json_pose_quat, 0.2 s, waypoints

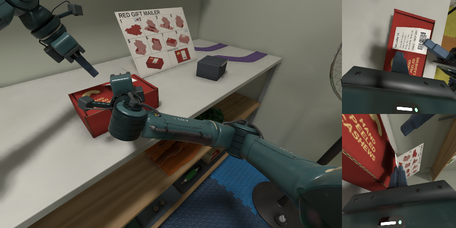R 556 -44 115, 99 -7 -12, 12 4 99, 0. L 613 38 144, 17 -43 -89, -93 -36 -1, 0. Base. Head -20 38. Camera 110 -30 334, 74 -27 -62, -34 -94 0
{"right": {"position": [0.556, -0.044, 0.115], "rotation": [0.496, 0.535, 0.524, 0.440], "gripper": 0.000}, "left": {"position": [0.613, 0.038, 0.144], "rotation": [0.133, 0.799, -0.552, 0.198], "gripper": 0.000}, "base": [0.000, 0.000, 0.000], "head": [-0.350, 0.665]}

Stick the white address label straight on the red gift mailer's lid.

{"right": {"position": [0.555, -0.045, 0.105], "rotation": [0.495, 0.535, 0.524, 0.440]}, "left": {"position": [0.631, -0.001, 0.134], "rotation": [0.128, 0.799, -0.550, 0.206]}}
